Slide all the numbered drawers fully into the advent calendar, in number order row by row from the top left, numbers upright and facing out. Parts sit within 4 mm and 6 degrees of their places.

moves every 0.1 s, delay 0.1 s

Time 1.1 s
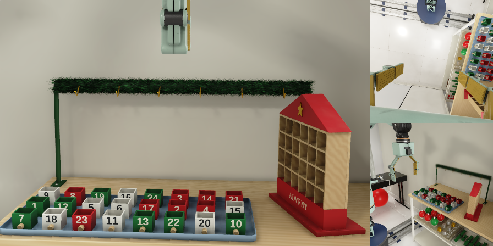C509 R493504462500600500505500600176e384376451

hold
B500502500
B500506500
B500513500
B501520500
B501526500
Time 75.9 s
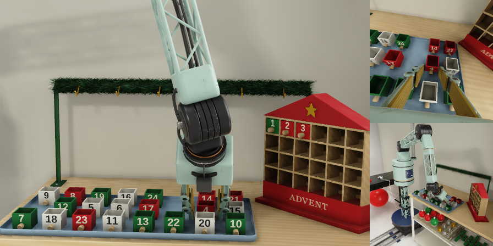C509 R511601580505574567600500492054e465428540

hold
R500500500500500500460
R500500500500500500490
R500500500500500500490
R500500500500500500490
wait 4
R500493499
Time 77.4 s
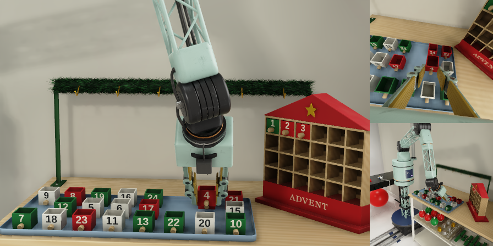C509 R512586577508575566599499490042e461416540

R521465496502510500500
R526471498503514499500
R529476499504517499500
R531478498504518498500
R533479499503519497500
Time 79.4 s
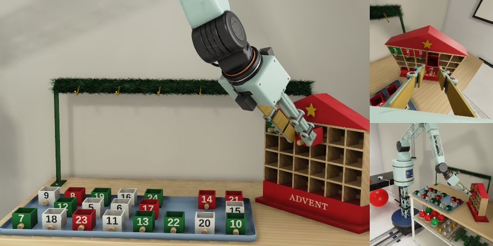C509 R564555581560566546561500421042e458397559

hold
R503500502
R505500504
R506500505
R505500504
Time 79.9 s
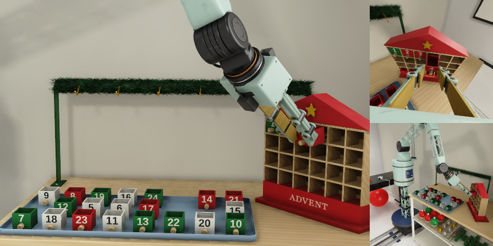C509 R566555583560565547561500421042e459397560

R505500504499500501500
R505500504498500502500
R506498505497500503500
R508496506496501504500
R510497508496501505500
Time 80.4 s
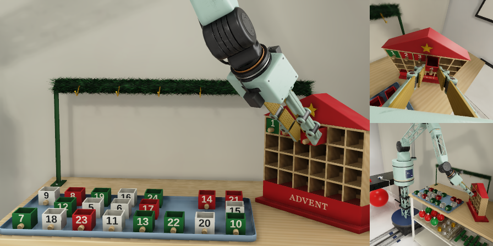C509 R569554585557570544561500421042e460396564

R512497509496500504500
R510498508497500502500
R507499505498501501500
R503499503
R502499501500500500500
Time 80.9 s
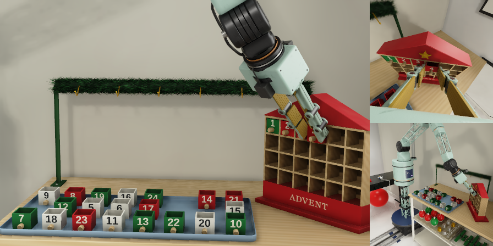C509 R574553588553574541561500421042e460396569

hold
R500500500
R500500500500500500511
R500500500
hold
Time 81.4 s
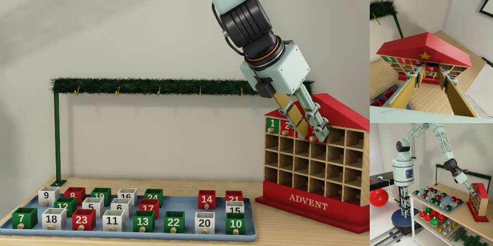C509 R574553588553574541561500421048e460396569

hold
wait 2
R497500498
R493500495
R488501494
R485503495
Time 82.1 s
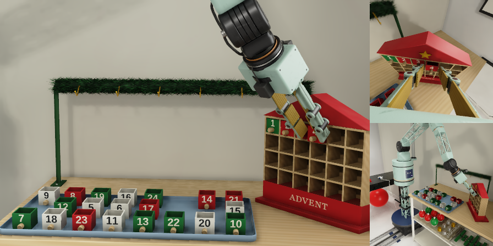C509 R572553587553574541561500421054e460394568

R483506500
R481509506
R484511510
R490510510
R498506509
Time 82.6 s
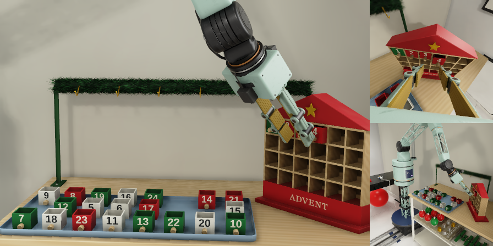C509 R563557589554574541561499421054e459394569

R505502508
R508499507
R508499506
R505499504
R504500502
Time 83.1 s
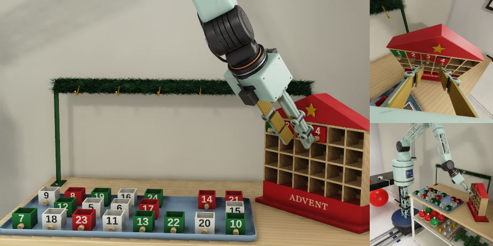C509 R566558593553574541561500421054e460395571

R502500501
hold
hold
R495499496
R489498491
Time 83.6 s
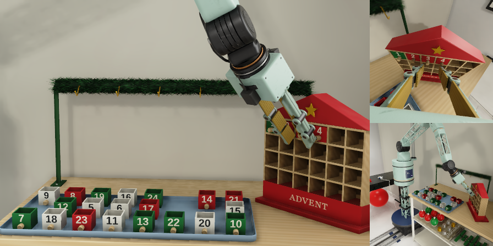C509 R566558594553574541561500421054e460395571

R479497486
R469499484500499500500
R460503485501497500500
R453506486501494501500
R449509490500491501500
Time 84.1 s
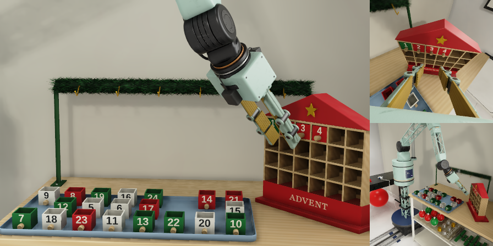C509 R551558586553573542563499422054e455389563

R447511494500489501500
R447513496501487502500
R447514496501486502500
R447513497501486502500
R447513497501486502500
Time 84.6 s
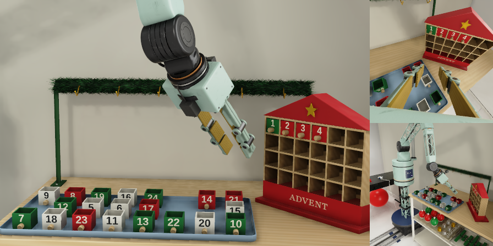C509 R522564583545574551577498436054e451389551

R447514497501485503500
R447514497501485503500
R447513497500486502500
R447513497500486502500
R447513496500485502500
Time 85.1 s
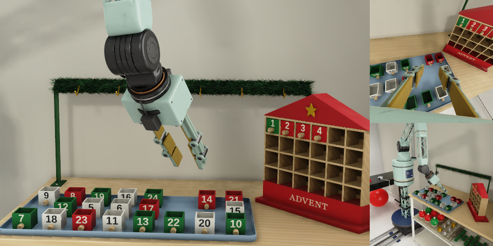C509 R494570582531574560590498456054e448392539

R447513496501485502500
R447513497501486503500
R447513497500486503500
R448514497499486502500
R448515497500487502500
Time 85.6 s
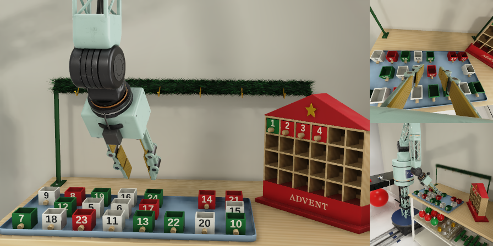C509 R466577580516574565598498478054e445397528

R452516498500490502500
R457517500500493502500
R466516502499495502500
R475516503
R485514503
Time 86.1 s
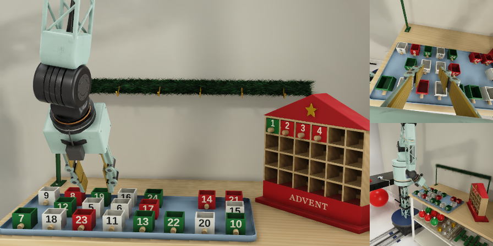C509 R443585580508574567599498490054e444406518

R493511503500498502500
R498507502
hold
hold
hold
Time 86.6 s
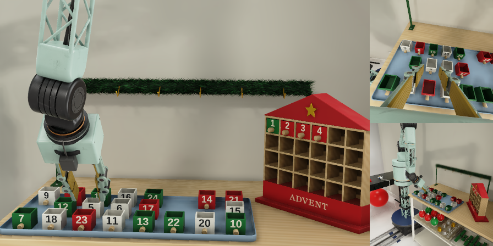C509 R440589581505574567600500492054e446409518

R500505502
R500511505
R501518507
R501521508
R501518507
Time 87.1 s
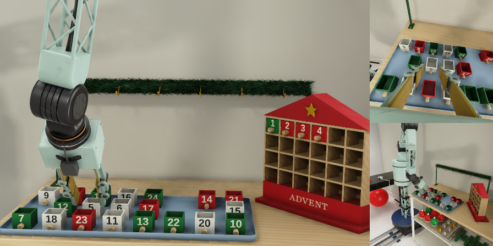C509 R441595583505574567600500492054e450416519

R500514505
R500509503
R500505502
hold
hold
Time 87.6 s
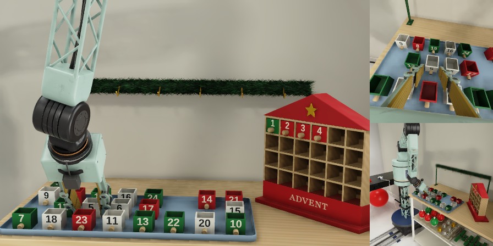C509 R441601586505574567600500492054e452421519

hold
R500500500500500500460
R500500500500500500460
R500500500500500500460
R500500500500500500460
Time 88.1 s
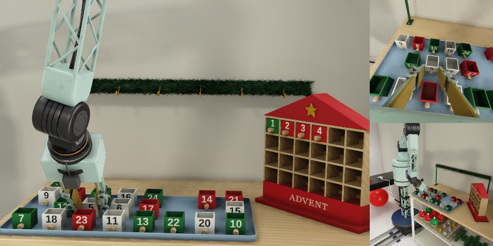C509 R441601586505574567600500492043e452421519

R500500500500500500490
R500500500500500500490
R500500500500500500490
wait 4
R500493498
R500484497
R500473494
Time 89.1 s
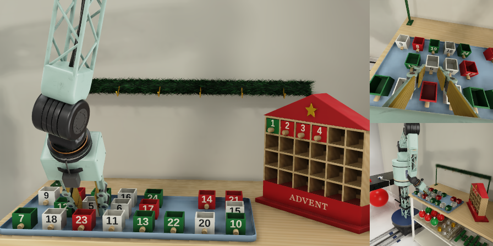C509 R441597585506574567600500492042e451418519

R503465493
R512462491501500501500
R524464491501502500500
R538471492502504500500
R547477492502506500500
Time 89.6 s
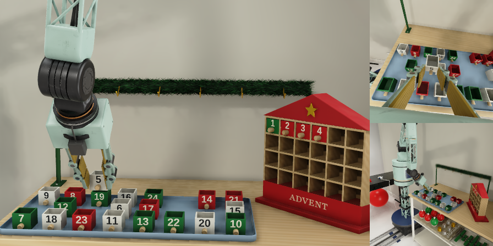C509 R450579580508575566599500488042e444398525

R554483492502509499500
R556487493503512498500
R557488494503514497500
R557489494502514496500
R556489493502514496500
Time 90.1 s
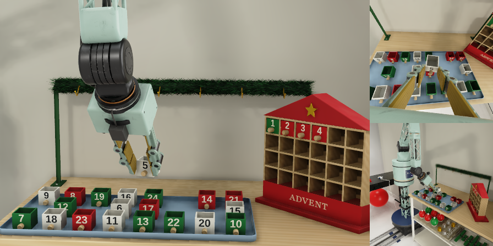C509 R480571576520573566595501470042e445393531

R556489493502514496500
R556489493502514497500
R556489494502514497500
R556488493502514497500
R556488493502514497500
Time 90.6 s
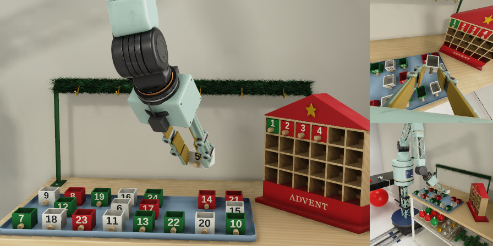C509 R509565572536570562586501449042e447393536

R556489494501514497500
R556489494501515497500
R556489493501515497500
R556489494501514497500
R557489495501513497500
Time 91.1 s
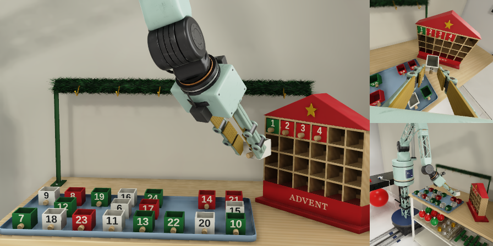C509 R539558568550568554572501431042e451394542

R556490497501512497500
R553491500501510497500
R550493504500507497500
R541497508499505497500
R531500511
